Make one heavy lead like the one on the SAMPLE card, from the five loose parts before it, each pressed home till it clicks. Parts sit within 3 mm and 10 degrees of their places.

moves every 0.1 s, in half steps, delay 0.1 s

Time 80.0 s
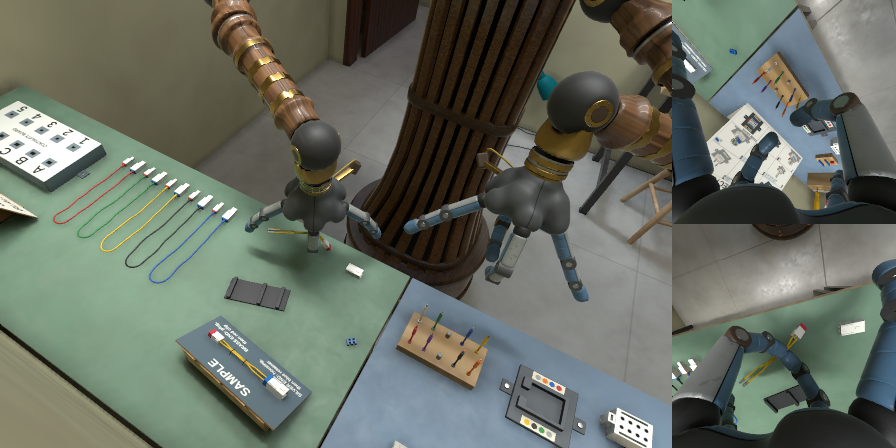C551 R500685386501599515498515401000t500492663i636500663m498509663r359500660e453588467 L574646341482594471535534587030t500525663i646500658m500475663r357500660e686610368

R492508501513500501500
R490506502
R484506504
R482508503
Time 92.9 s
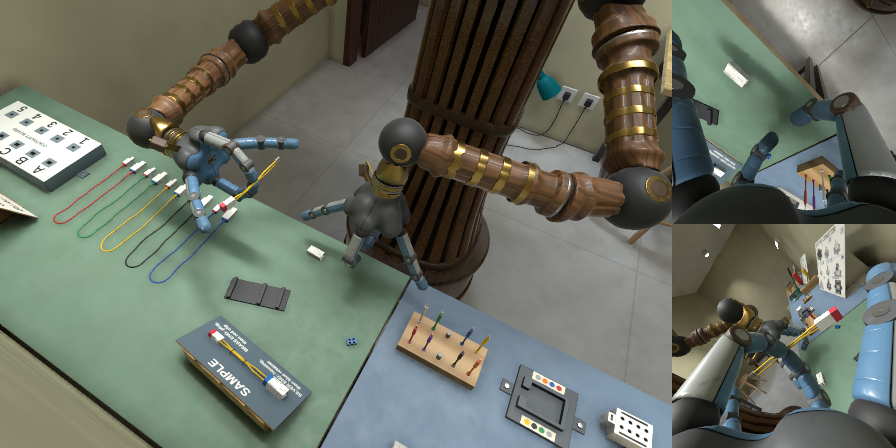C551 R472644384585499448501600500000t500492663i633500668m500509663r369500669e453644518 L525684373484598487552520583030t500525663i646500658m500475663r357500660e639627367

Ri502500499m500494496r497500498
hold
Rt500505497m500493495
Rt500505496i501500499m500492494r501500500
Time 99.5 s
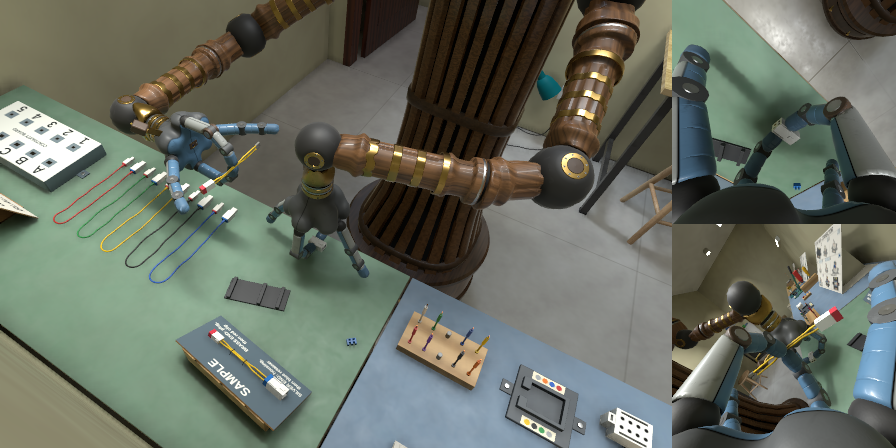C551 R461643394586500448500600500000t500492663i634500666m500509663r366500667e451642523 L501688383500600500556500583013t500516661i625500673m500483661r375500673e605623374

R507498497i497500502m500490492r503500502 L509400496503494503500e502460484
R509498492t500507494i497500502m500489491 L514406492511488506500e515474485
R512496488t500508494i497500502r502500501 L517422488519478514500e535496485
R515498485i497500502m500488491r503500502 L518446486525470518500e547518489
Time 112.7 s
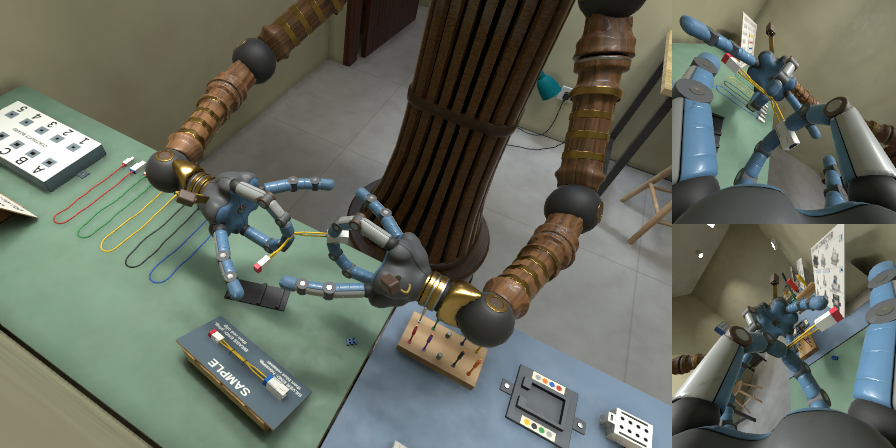C551 R490644353585500448500600500000t500492663i635500667m500509663r360500661e460642490 L506644354416499554501400500013t500516661i616500677m500483661r384500677e638661391

L494498502
L494498502498502501500
hold
hold
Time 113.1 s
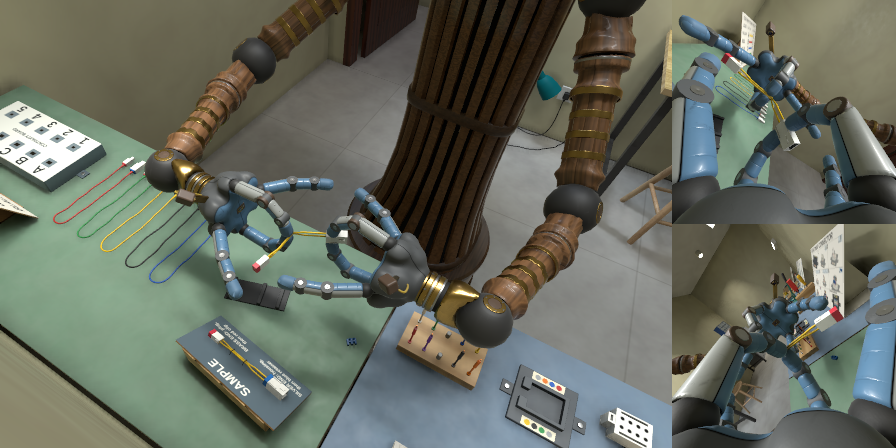C551 R490644353585500448500600500000t500492663i635500667m500509663r360500661e460642490 L506644354416499554502400501013t500516661i616500677m500483661r384500677e637660390

hold
L491498504500502500500
L484498504500504500500
L483498507500504500500
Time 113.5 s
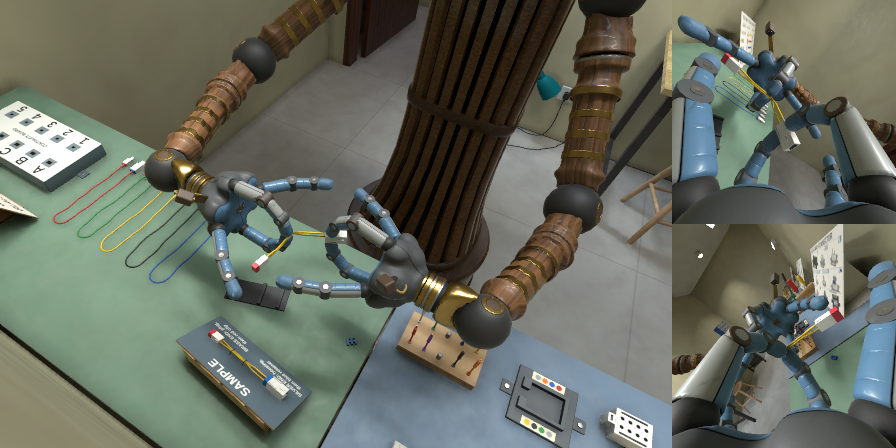C551 R489644353585500447500600500000t500492662i635500667m501509662r360500661e459642490 L505644354417499555502400501013t500516661i616500677m499483661r384500677e636659390

L483498507500504500500
L483498507
L485498506500502500500
L485498506
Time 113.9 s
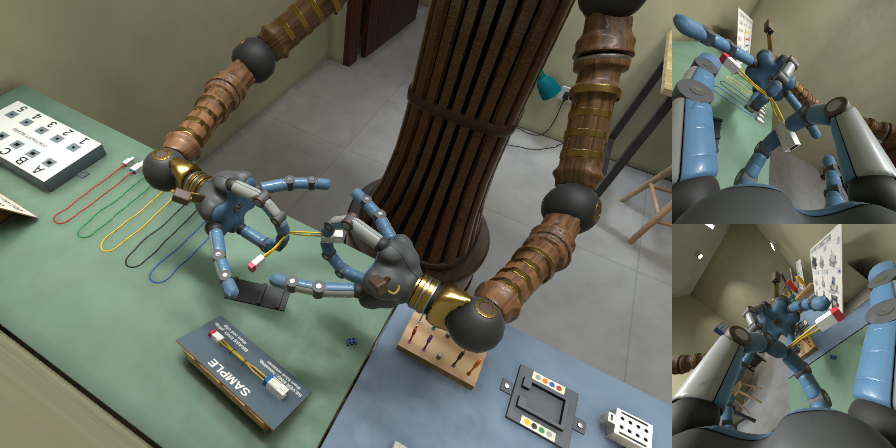C551 R488643353585500447500600500000t500492662i635500666m501509662r360500661e459641491 L503644354418499557502400500013t500516660i616500677m499483661r384500677e634658389

L486498508
hold
hold
hold
L498498505500500500500
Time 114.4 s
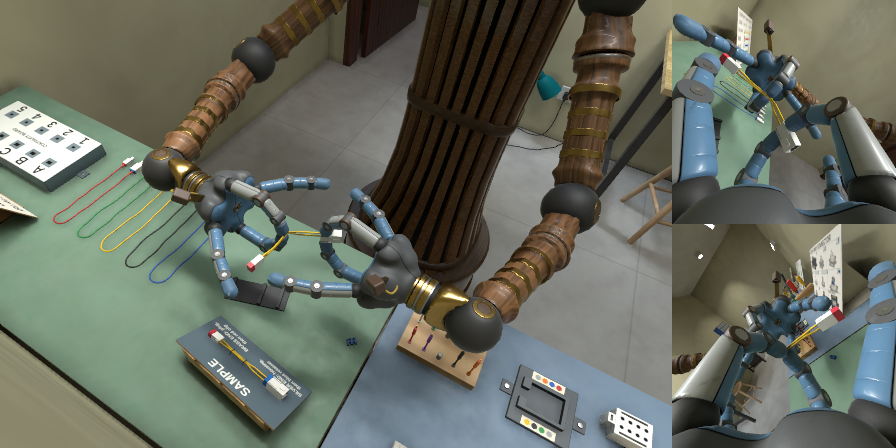C551 R488643353585500447500600500000t500492662i635500666m502509662r360500661e459641491 L503644354418499557502400500013t500516660i616500677m498483661r384500677e633658388

L506498504500496500500
L510498504
L512498503500496500500
L512498502500496500500
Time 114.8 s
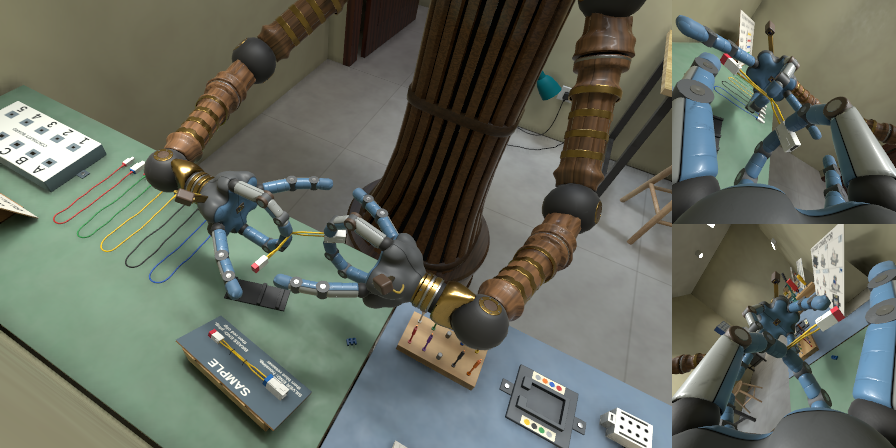C551 R490644353585500448500600500000t500492662i635500666m501509662r360500661e459642490 L505644354417499555502400501013t500516661i616500677m499483661r384500677e635660390

L512500502501496502500
hold
L504498500500500500500
hold
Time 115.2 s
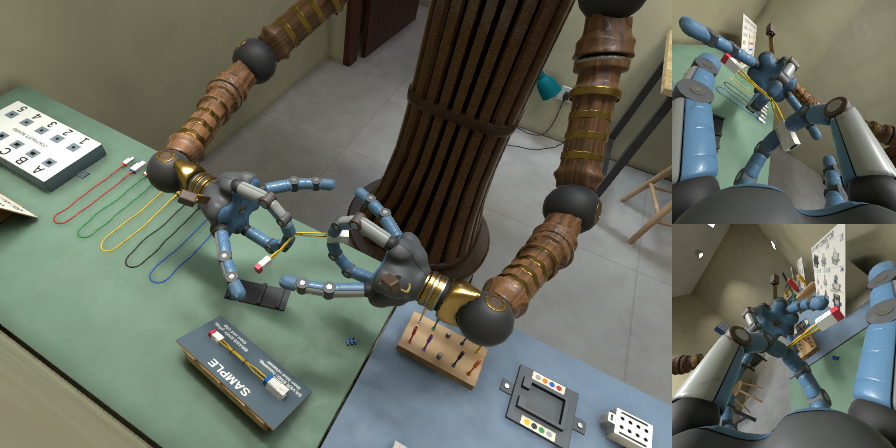C551 R491644353585500448500600500000t500492663i635500666m501509663r360500661e460642490 L506644354415498553502400500013t500516661i616500677m499483661r384500677e637662392

hold
Lt500487490i505500496m500521484r501500500
hold
Li507500495
Li510500494
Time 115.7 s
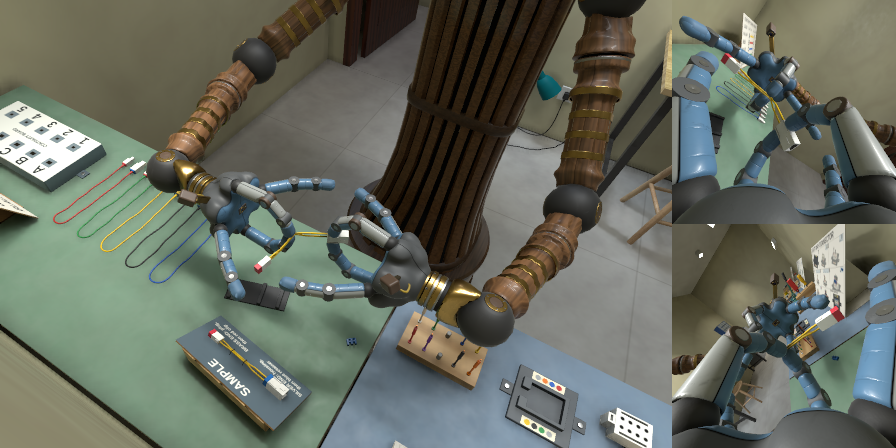C551 R491644353585500448500600500000t500492663i635500666m501509663r360500661e460642490 L506644354415499553502400500013t500516661i619500675m499483661r385500677e637661391

Li511500493
Li511500493
Li510500493
Li509500493
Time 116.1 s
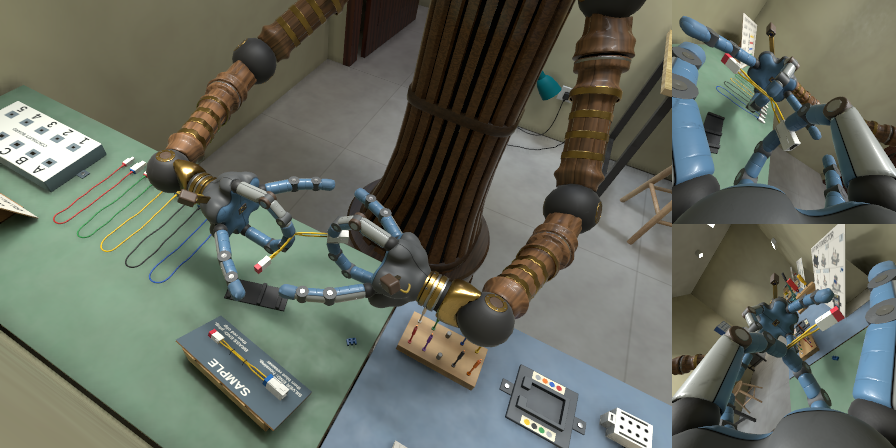C551 R491644353585500448500600500000t500492663i635500666m501509663r360500661e460642490 L506644354415499553502400500013t500516661i631500667m499483661r385500677e637661391

hold
hold
L502498510500498500500
L500498520500494500500
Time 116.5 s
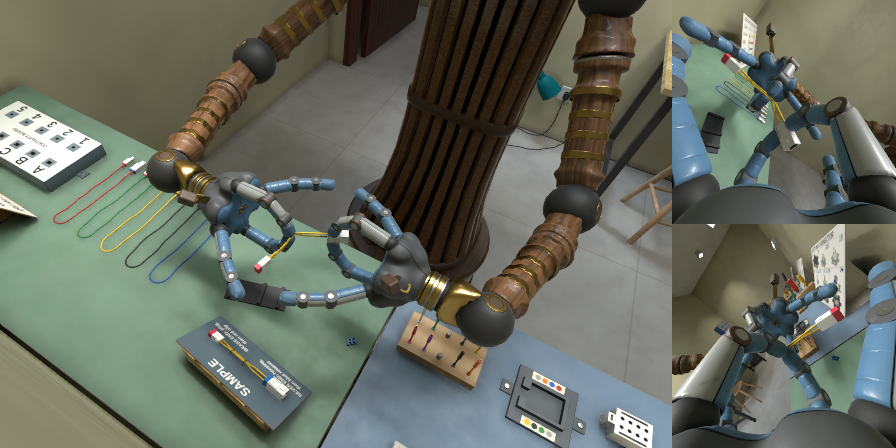C551 R491644353585500448500600500000t500492663i635500666m501509663r360500661e460642490 L506644354415499553502400500013t500516661i639500661m499483661r385500677e638662392

L498498527500494500500
L496498532501496502500
L494498531501496502500e507516517
L492498532500496500500e506514515
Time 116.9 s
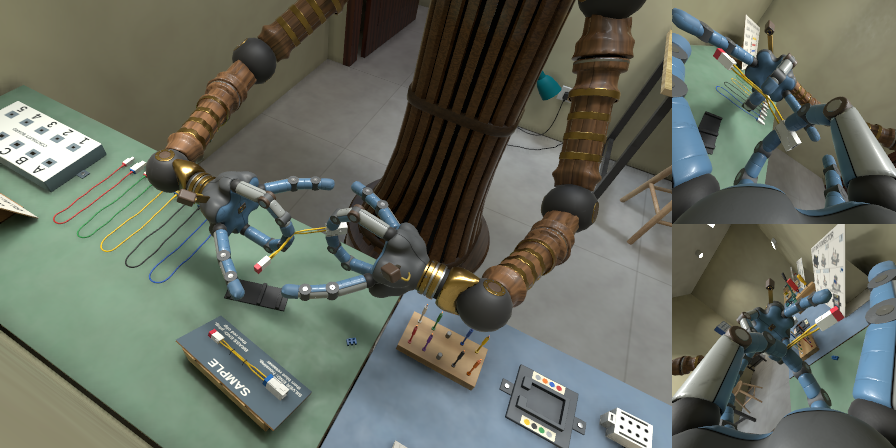C551 R490644353585500448500600500000t500492663i635500666m501509663r360500661e460642490 L506644359413499550502400500013t500516661i639500661m499483661r385500677e639666396

L488498529500496500500e502512514
L485498530500496500500
L481498528500496500500
L480498524499494503500
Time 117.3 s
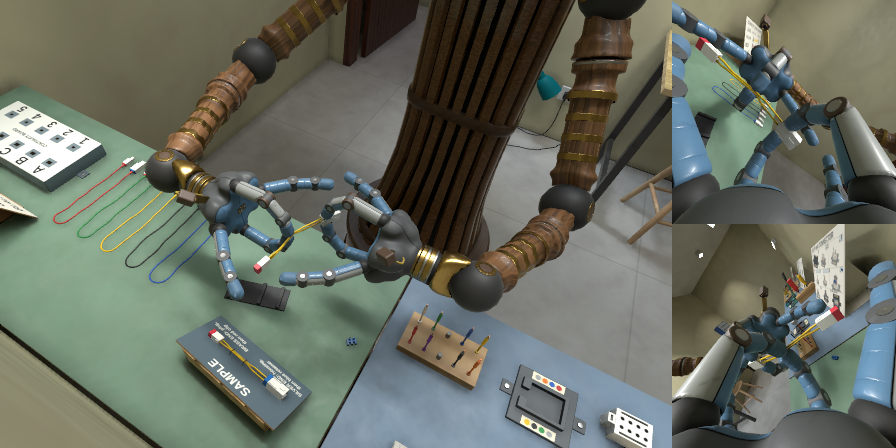C551 R490644353585500448500600500000t500492663i635500666m501509663r360500661e460642490 L502644365411499546501400500013t500516661i639500661m499483661r385500677e641670401

L482498519
L487500514500498500500
L492498508500498500500
hold
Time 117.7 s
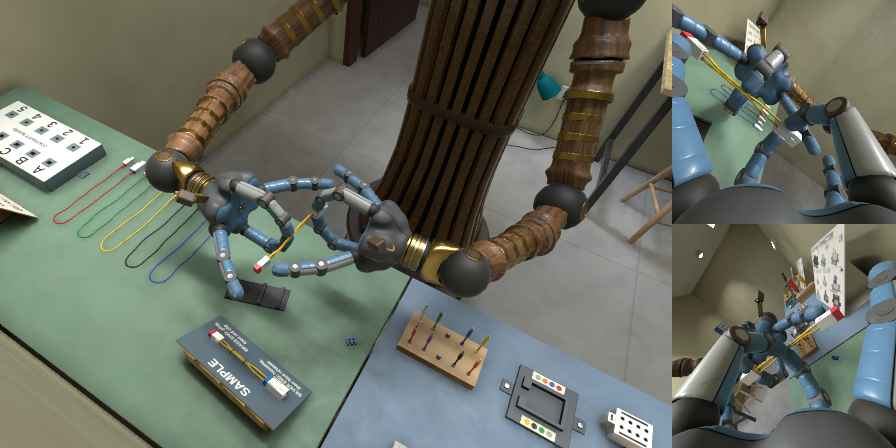C551 R490644353585500448500600500000t500492663i635500666m501509663r360500661e460642490 L499644368410499544502400500013t500516661i639500661m499483661r385500677e640672403

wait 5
Rt500503498m499496497
Rt500500499m500499500
Rt500499500m500501500
Rt500498500m500502500
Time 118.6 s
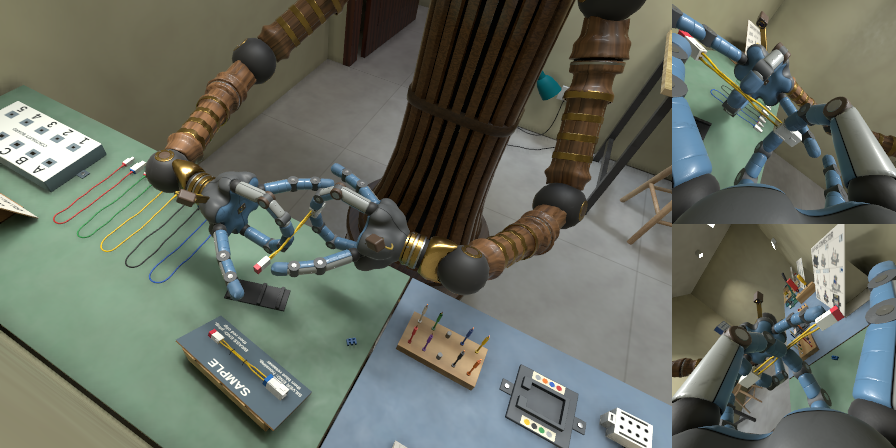C551 R490644353585500448500600500000t500491663i635500666m501509663r360500661e460642490 L498644369410498543502400500013t500516661i639500661m499483661r385500677e640672403

Rt500497500m500503500
Rt500497500m500504500
Rt500492500i505500497m499510500r497500499
Rt500487500i508500494m499514500r499500500
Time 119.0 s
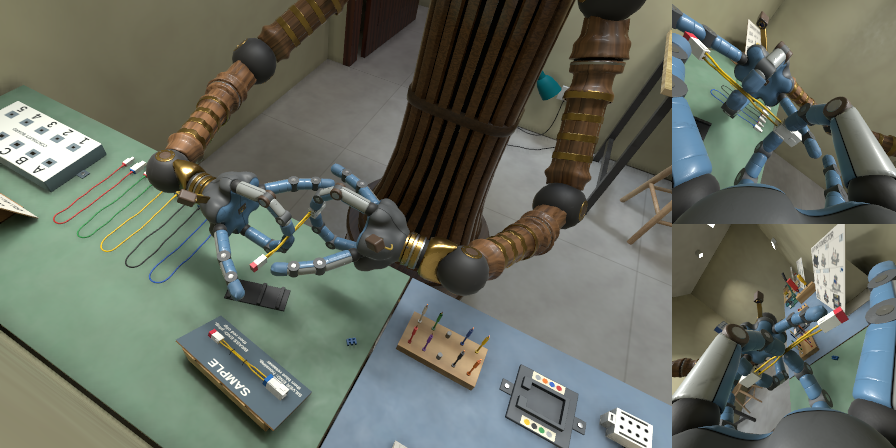C551 R491644353585500448500600500005t500488663i635500666m501512663r360500661e460642490 L498644369410498543502400500013t500516661i639500661m499483661r385500677e640672403

Ri508500494r500500501
Ri505500496m499506500r499500500
Ri505500496
Rr497500498
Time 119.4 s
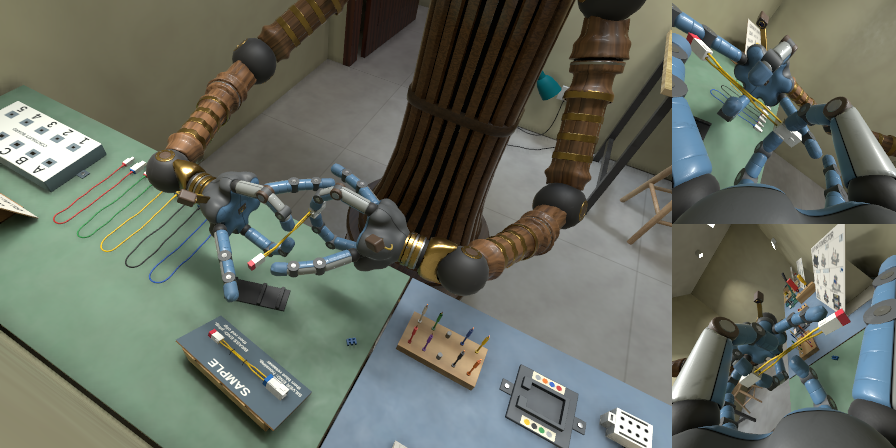C551 R491644353585500448500600500029t500476663i643500660m500525662r357500660e460642490 L498644369410498543502400500013t500516661i639500661m499483661r385500677e640672403

Ri502500498r497500498
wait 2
R482498514i503500497
R460498528
R436498543
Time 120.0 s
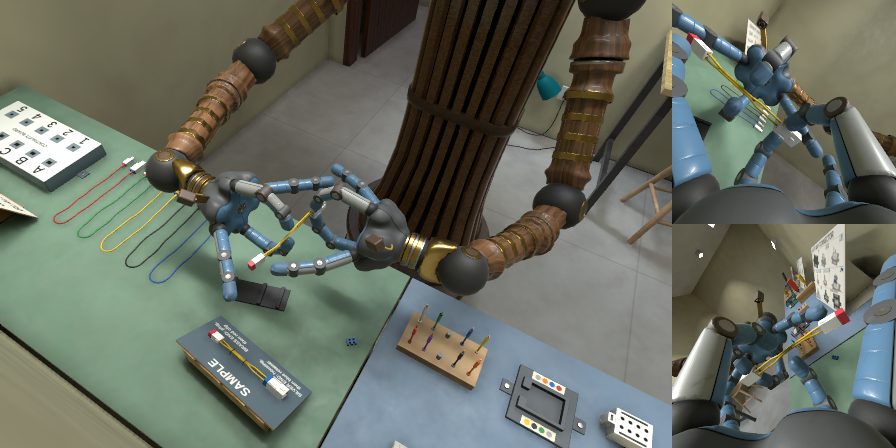C551 R488644354585500448500600500030t500475663i643500660m500525662r354500658e459642492 L498644369410498543502400500013t500516661i639500661m499483661r385500677e640672403

R422498553497498503500e480480515
R418498557491498515500e473470518
R427496557483498527500e474472520
R449494548474496537500e478474520
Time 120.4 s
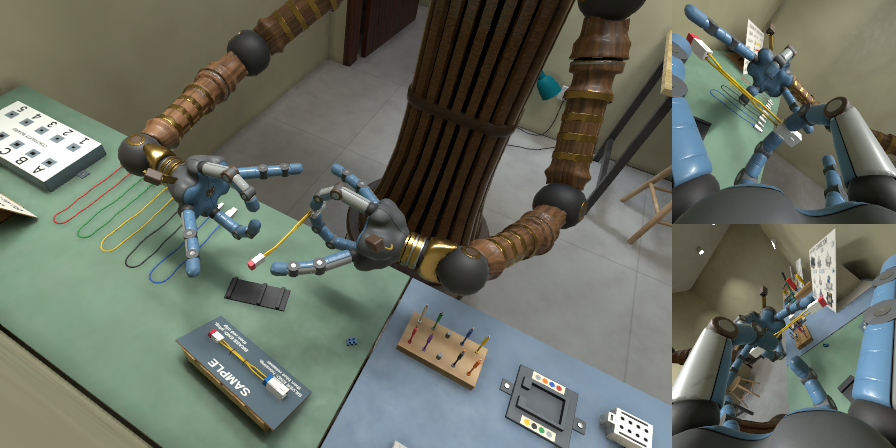C551 R473644364585502448495600496030t500475663i643500660m500525662r354500658e455639497 L498644369410498543502400500013t500516661i639500661m499483661r385500677e640672403

R474496537469496546500e481480521
R488496529468496548500e482484525
R490496528468496548500
R492496527468496548500
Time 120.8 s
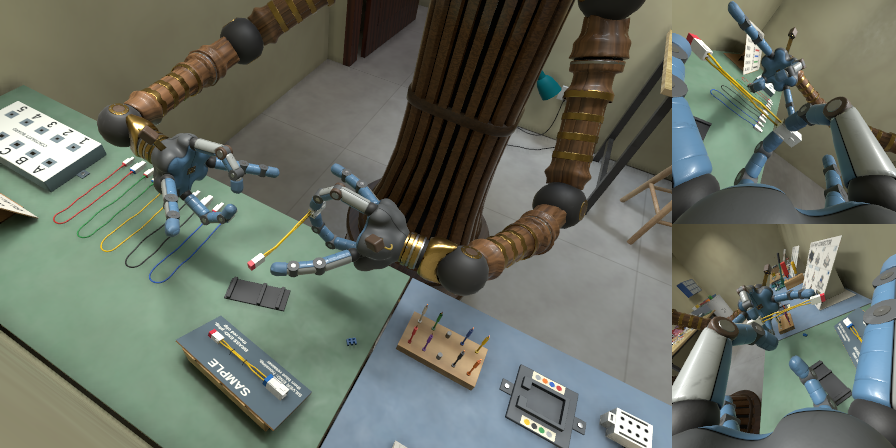C551 R464644373583519447461588472030t500475663i643500660m500525662r354500658e450636507 L498644369410498543502400500013t500516661i639500661m499483661r385500677e640672403

R492496527468496548500
R492496527468494548500e490496533
R492496527470490547500e488490529
R492496527472486547500e489486524
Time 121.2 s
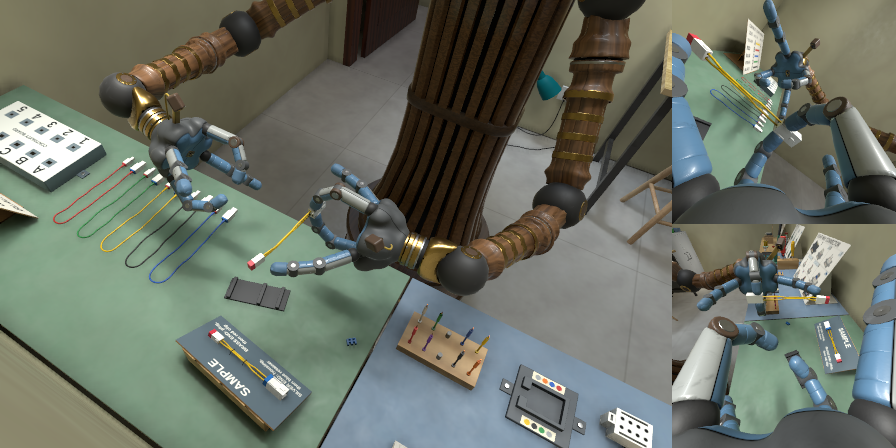C551 R461644378576533444438563453030t500475663i643500660m500525662r354500658e448636514 L498644369410498543502400500013t500516661i639500661m499483661r385500677e639672403

R492496527475484548500 L503498501499500498500
R492494527477482549500 L501502506495502493500
R491494525477478549500 L498504512488502488500
R491496525479478548500 L496508517481504480500
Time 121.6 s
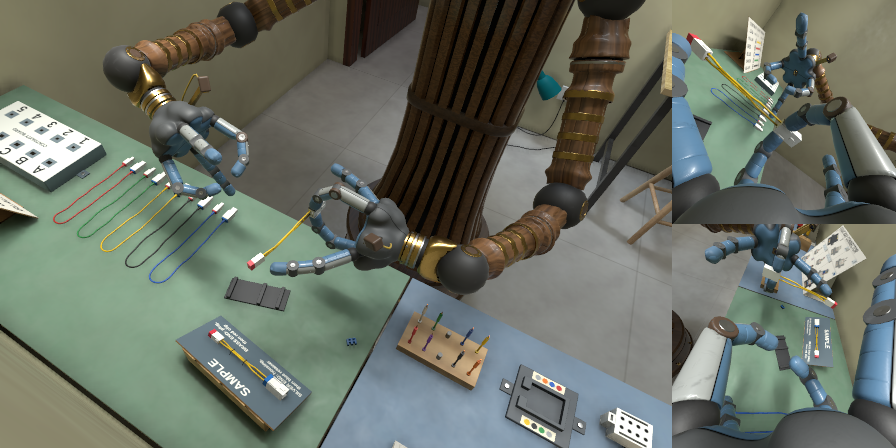C551 R458644385566550444428521434030t500475663i643500660m500525662r354500658e445633521 L498645370410503544499400503013t500516661i639500661m499483661r385500677e640670401

R492496527479478548500e486478519 L496510521476506475500
R492496527479478548500e486476523 L495510524475508472500
R494496527481476547500 L495512524475508472500
R494496527484474548500 L495512524473506472500e494450450
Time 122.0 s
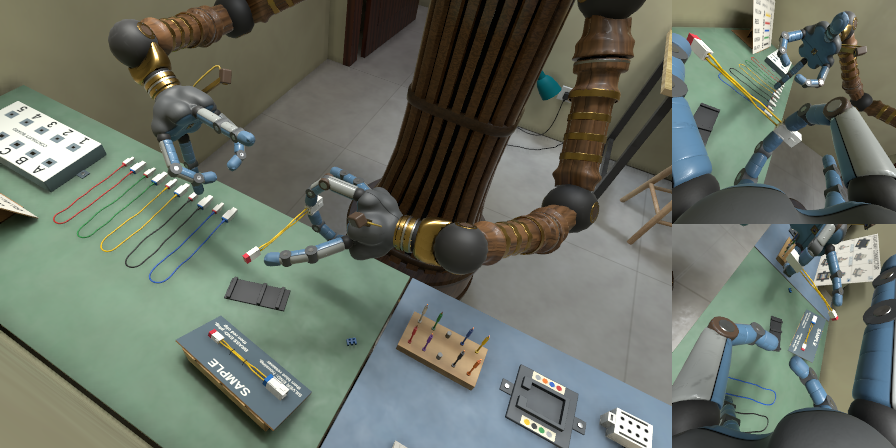C551 R456645391555563445440484422030t500475663i643500660m500525662r354500658e443629527 L496648374415527546481404520013t500516661i639500661m499483661r385500677e640663392

R492498527484472548500 L493512525473506472500
R491496525487470547500 L494512522475506472500
R493496525491468545500 L493512525474508470500
R491496525493466544500 L493512525472508471500
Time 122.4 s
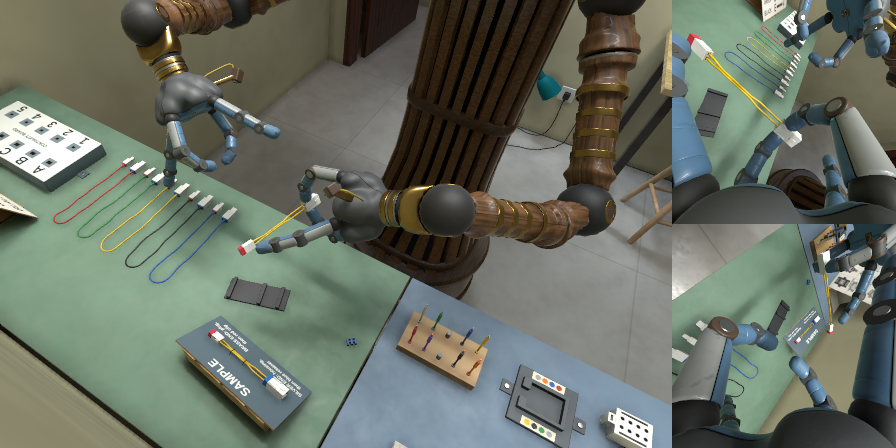C551 R453645396542574447469457415030t500475663i643500660m500525662r354500658e441624531 L495652379426552542463416539013t500516661i639500661m499483661r385500677e637652383

R492498527495464545500e485462506 L493512525473506472500
R494498527497464545500e485460506 L492512527475506472500
R493496525497464545500e488464507 L493510525475508472500
R493496525496464543500e491470508 L493512525475508472500
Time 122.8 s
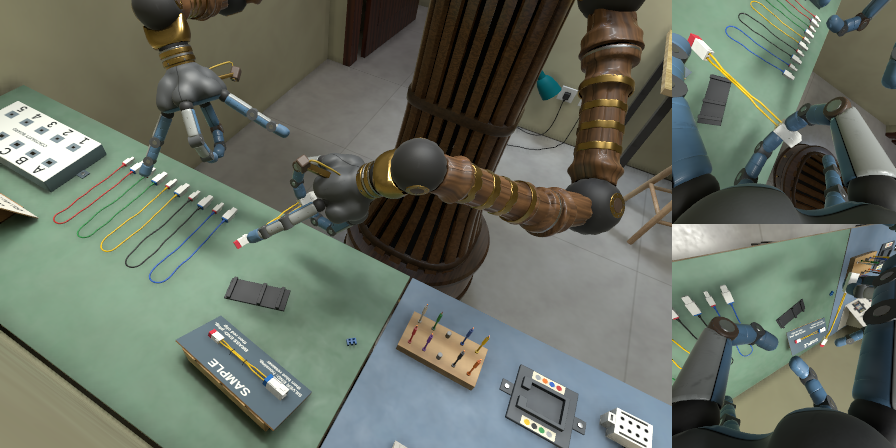C551 R450645402528584454509449414030t500475663i643500660m500525662r354500658e438617535 L493656384442574533449435556013t500516661i639500661m499483661r385500677e629640375

R494496527496464543500e490468513 L492512527473506472500
R494498527500462541500 L492512527473506472500
R494496527505460542500 L491512525475506472500e434436489
R491498525508458540500 L491514525475508472500e430436495
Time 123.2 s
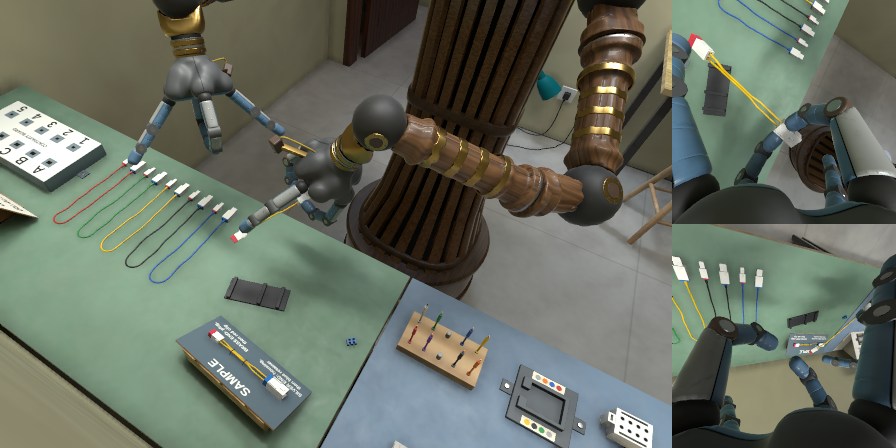C551 R448645407514589457544455422030t500475663i643500660m500525662r354500658e437612538 L491660389458588521442456568013t500516661i639500661m499483661r385500677e620630372

R491498525511458537500 L491514525473508472500e425442503
R493498525513458536500 L492518527473506472500e422450511
R493496525513458536500 L491528525475506472500e424460519
R494498527515458535500 L494554522479506476500e435484526
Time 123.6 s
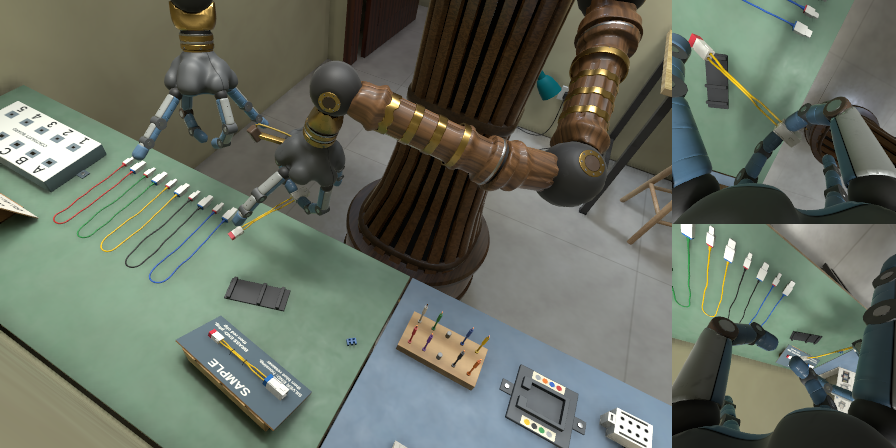C551 R445645413500594466577478440030t500475663i643500660m500525662r354500658e435602538 L490664393479598505439483577013t500516661i639500661m499483661r385500677e605618372

R493498525515458535500 L497578519482504484500e453504527
R496498521512462534500 L500588511490502491500
R498496520511466530500 L502582504
R498498516509474522500 L504566500
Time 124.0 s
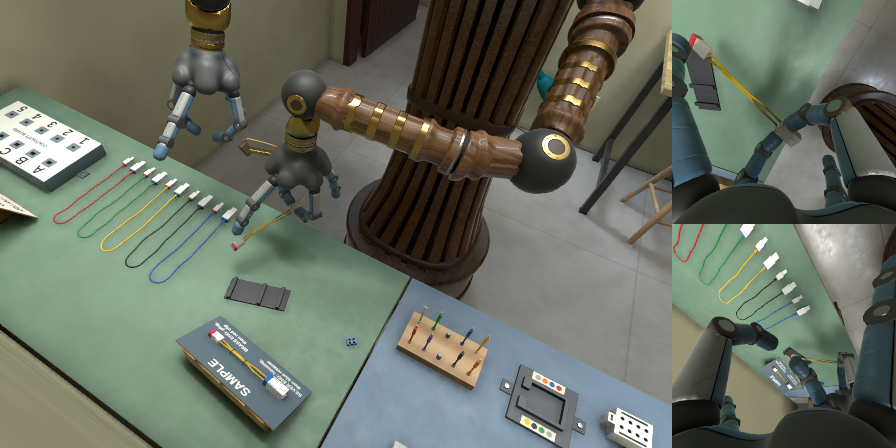C551 R442646419483595473595509470030t500475663i643500660m500525662r354500658e433591539 L489682397493599493441502580013t500516661i639500661m499483661r385500677e595620378

R498498512506482515500 L503544501
R501498506504490509500 L503522501
R502498504
L503498501
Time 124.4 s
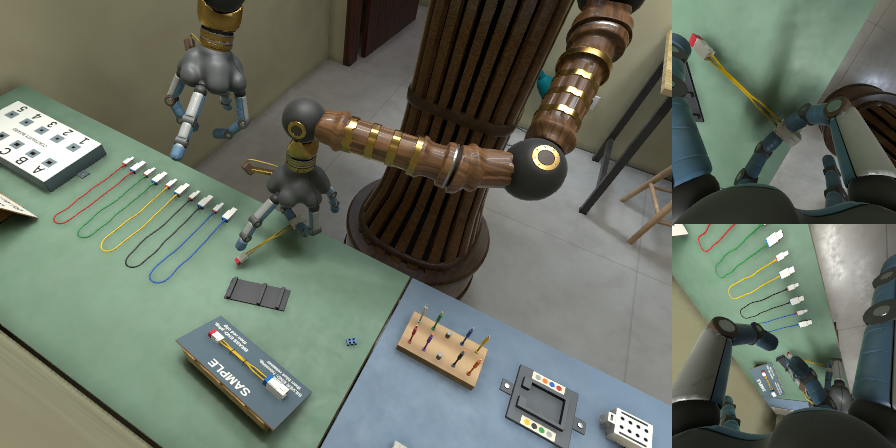C551 R441646421476594475596520482030t500475663i643500660m500525662r354500658e433588540 L489691397493599493441501580013t500516661i639500661m499483661r385500677e596624379

hold
hold
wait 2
L503508503499500503500e499496498
L503518503498500505500e504506500
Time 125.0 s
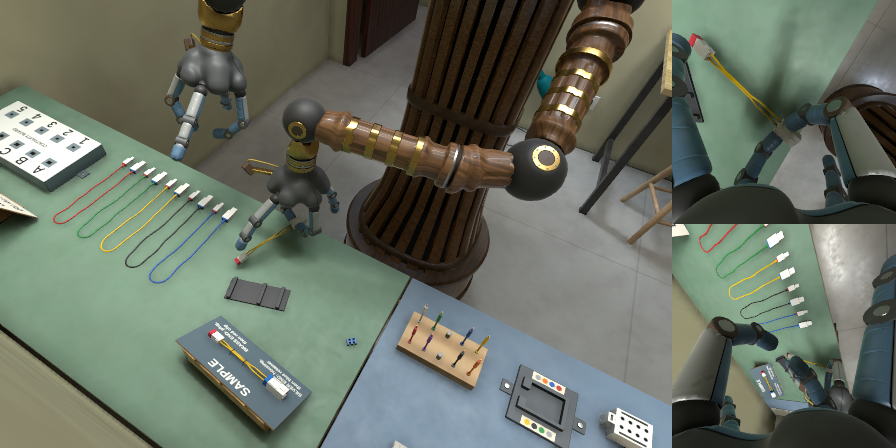C551 R441646421476594475596520482030t500475663i643500660m500525662r354500658e433588539 L489692397492599492440501580013t500516661i639500661m499483661r385500677e596624379

L506524504499500507500
L505528507497498508500
L504524505497498508500
L503516503
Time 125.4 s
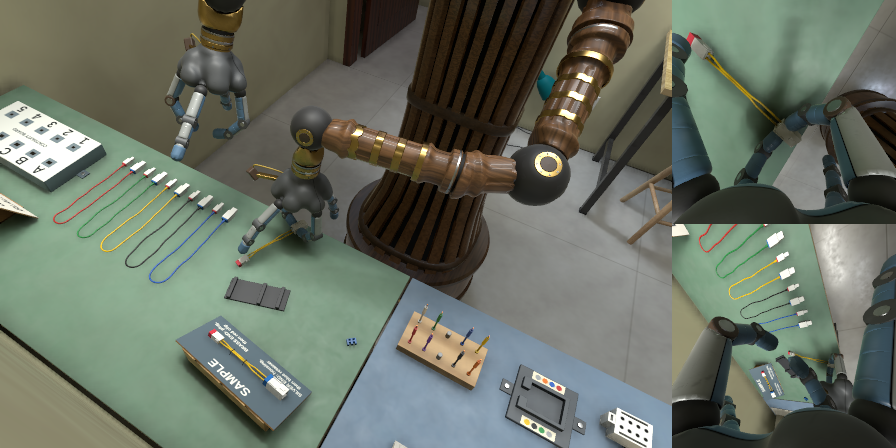C551 R441646421476594475596520482030t500475663i643500660m500525662r354500658e433588539 L489697398487599490440500580013t500516661i639500661m499483661r385500677e600628380

L504508500499500503500
L503502501
L503498501
hold
Lt500490492m501516488
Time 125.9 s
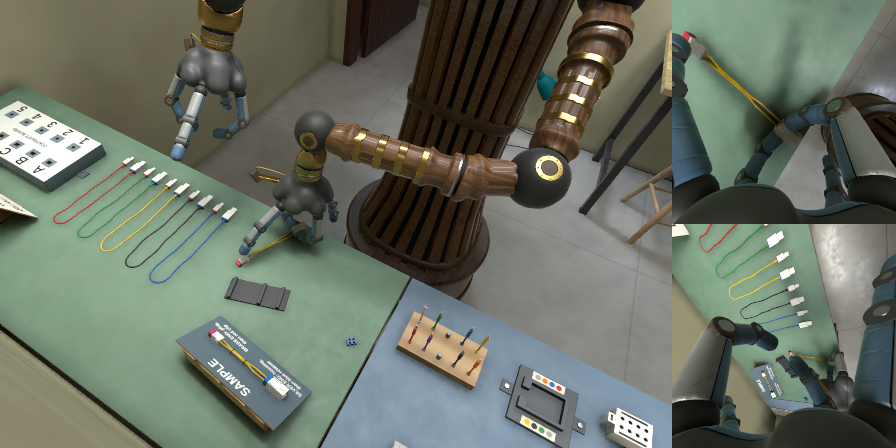C551 R441646421476594475596520482030t500475663i643500660m500525662r354500658e433588539 L489699398486598490440499580013t500516661i639500661m499483661r385500677e601629380

Lt500497498m500506497
Lt500501500m500499500
Lt500501500
Lt500502499m500498499
Lt500502499m500498499
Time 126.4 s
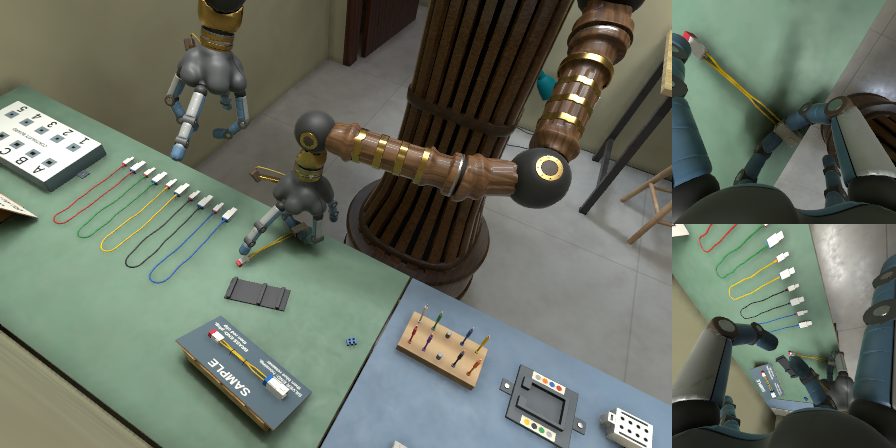C551 R441646421476594475596520482030t500475663i643500660m500525662r354500658e433588539 L489699398486598490440499580017t500518662i639500661m499481662r385500677e601629380

Lt500506500i502500499m500494500r493500497
Lt500506501i504500498m501494501r481500490
Lr480500489
Lt500502501i503500499m501498501r481500488
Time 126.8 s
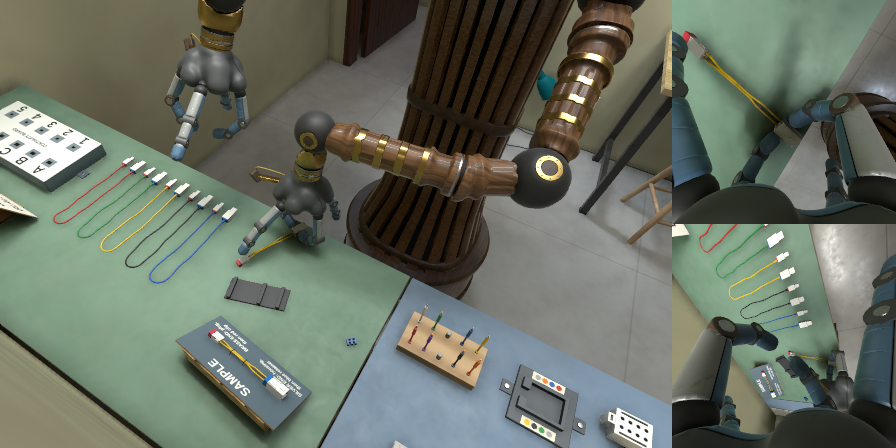C551 R441646421476594475596520482030t500475663i643500660m500525662r354500658e433588539 L489699398486598490440499580028t500524662i642500659m499476662r373500671e601629380

Li503500499r487500490
Lr491500493
Lr496500496
Lr495500496
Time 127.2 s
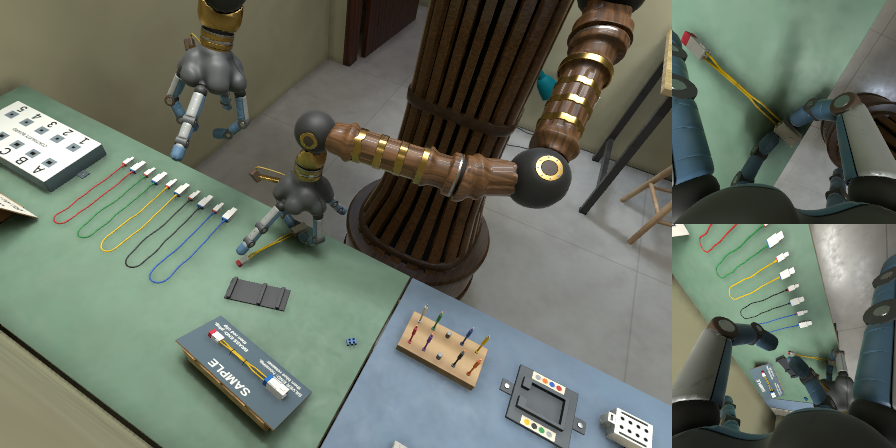C551 R441646421476594475596520482030t500475663i643500660m500525662r354500658e433588539 L489699398486598490440499580031t500525663i646500658m500475662r358500661e601629380

Lr495500496
L503496501
L503484501r499500499
L503470501r499500499
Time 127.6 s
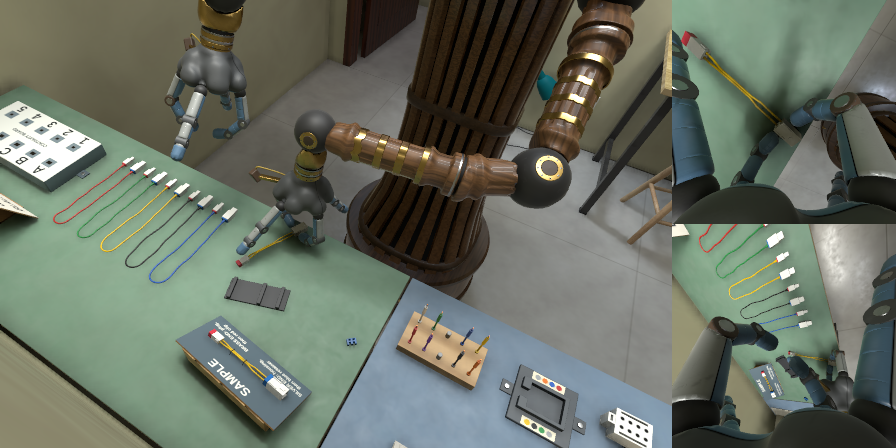C551 R441646421476594475596520482030t500475663i643500660m500525662r354500658e433588539 L489697398486598490440499580031t500525663i646500658m500475662r355500659e600629379

L502452499e492474491
L503436501r498500498e490464487
L503418501e490460487
L506408499500502500500e490458487
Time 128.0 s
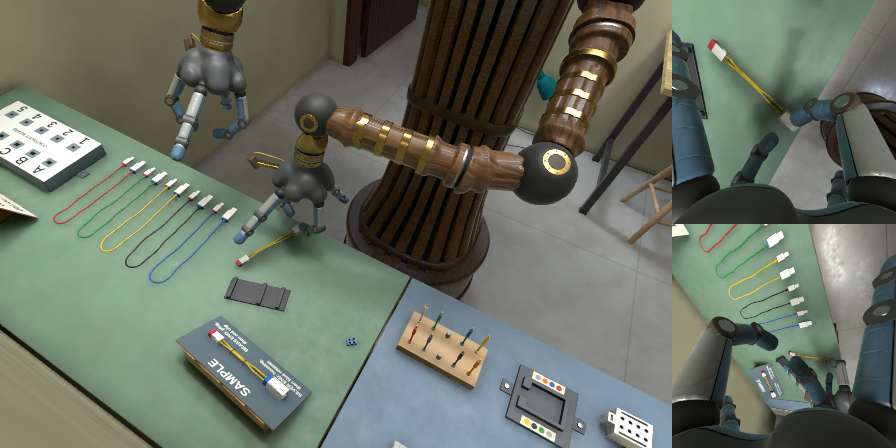C551 R441646421476594475596520482030t500475663i643500660m500525662r354500658e433588539 L489684398485598490440499580031t500525663i646500658m500475662r356500659e600622377

L518404490499508498500e500452480
R504498498 L533412480497516497500r497500497
R513500490 L553430467494526496500
R524502479500498500500 L570450455491534493500e555466466
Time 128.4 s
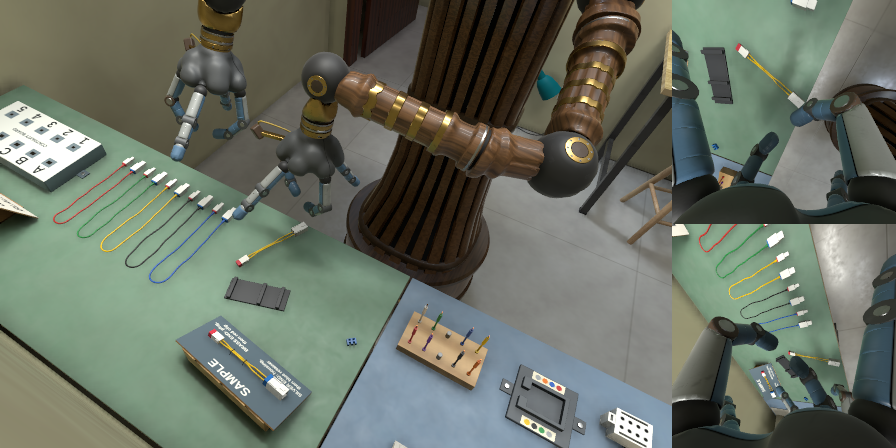C551 R441646421476594475596520482030t500475663i643500660m500525662r354500658e433588539 L494667395485598489447502585031t500525663i646500658m500475662r356500660e602615373

R535504465501496497500 L580466448489538494500e568468465
R545508453501496497500 L584476447489542494500e577474467
R555512440501494497500 L584482447488542492500e579478471
R564514431501492497500e505504411 L584480447488540492500e580476474
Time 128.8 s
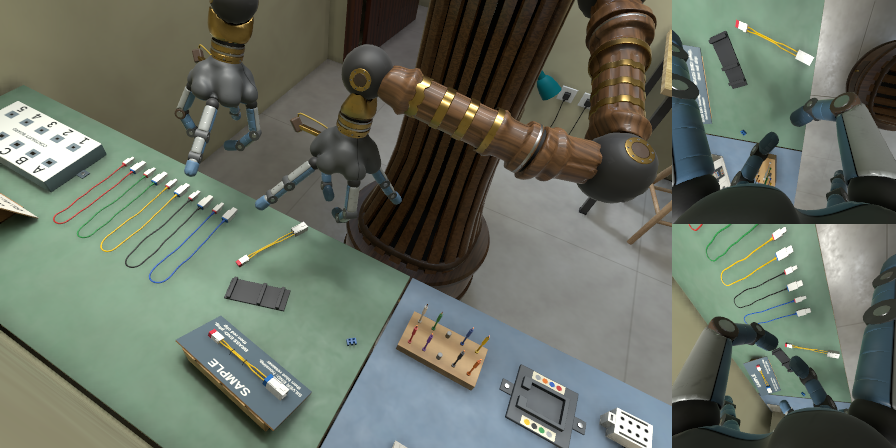C551 R451648410479595475597518486030t500475663i643500660m500525662r354500658e433589526 L513660382485598484479513597031t500525663i646500658m500475662r356500660e622607363

R569514427503492497500e509504405 L584482447490540491500e584474477
R569512427501494497500e516506404 L584480447490542491500e587470480
R569514427501494497500e519510407 L584480447488542492500e588474487
R569514427501492497500e524512407 L584478447488540492500e587474491
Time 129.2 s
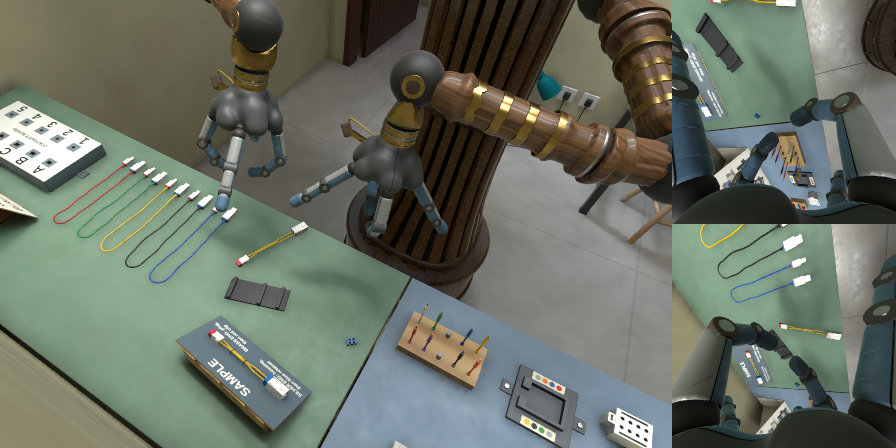C551 R465652394483596476598516491030t500475663i643500660m500525662r354500658e436590506 L531655370484597480511522597031t500525663i646500658m500475662r356500660e642601359

R569514427501492497500e527512410 L582480448489540489500e585472494
R567514428501492497500e531512411 L582480448489540489500e584470499
R567514428500492496500e535512413 L583480450489538489500e584468503
R569514427500492496500e540512416 L583480450487538490500e586470507
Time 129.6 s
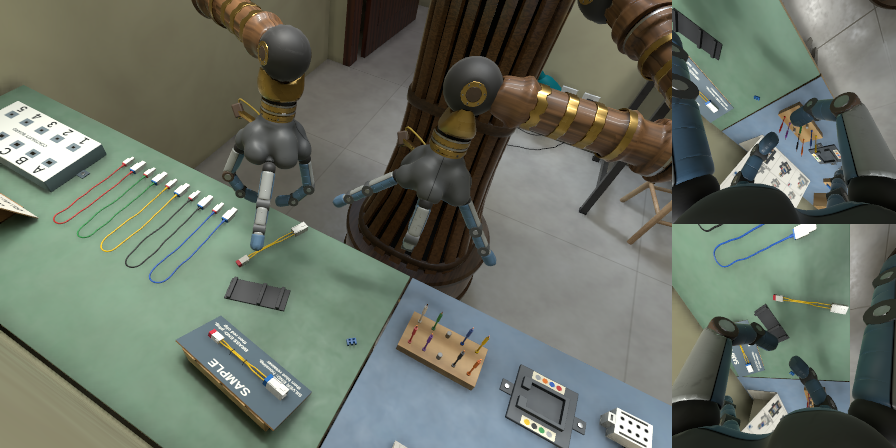C551 R478655379486596477599513497030t500475663i643500660m500525662r354500658e441591491 L546652360484596477538528588031t500525663i646500658m500475662r356500660e657596358

R567514428499492498500e545510416 L582480448487540490500e585472512
R567514428499492498500e548510419 L580480448489540489500e582474515
R567514428500494496500e551512420 L575482453489536489500e576478520
R565514429500494496500e556512422 L566482461490532491500e569480519
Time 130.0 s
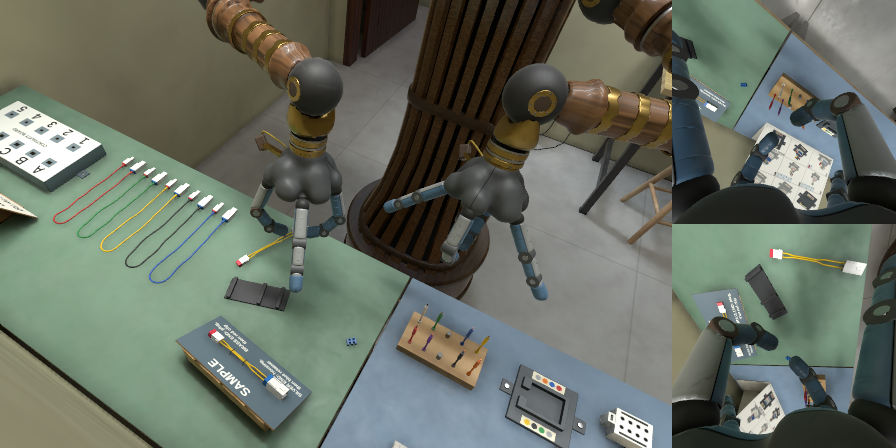C551 R493658363490597478599511502030t500475663i643500660m500525662r354500658e450593473 L564648348483595473565532569031t500525663i646500658m500475662r356500660e677590361

R565514429499492498500e559512425 L550486470492524492500
R565514429499492498500e563508428 L534490479494516496500
R565516429500492496500e569510427 L518494490497508497500
R562520430500492496500e572512430 L506496499
